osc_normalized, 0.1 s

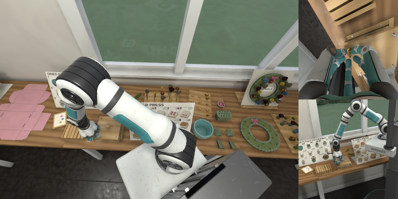R 454 304 102, 0 0 -100, -34 -94 0, 22, tips 0 -18 146, 23 -7 147, 13 18 147, -9 14 147, -16 -5 147. Base. Camera 4 151 942, 49 -30 -82, -52 -86 0

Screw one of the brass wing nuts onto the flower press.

[0.000, 0.000, 0.000, -0.001, 0.000, 0.317, 0.73, 0.000, 0.000, 0.000, -0.008, 0.002, -0.001, 0.000, 0.000, 0.000, 0.000, 0.000, 0.000, 0.000, 0.000, 0.000, 0.000, 0.000, 0.000]
